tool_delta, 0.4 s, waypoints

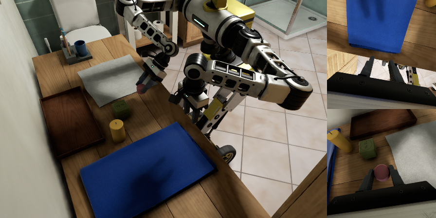R -105 722 814, -62 70 -34, -48 0 88, 42. L 89 637 568, 0 100 0, -48 0 88, 40. Base. Camera 794, -1 73 69, 100 1 0

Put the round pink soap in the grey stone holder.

R528650535543526487490 L500500500 B500500500
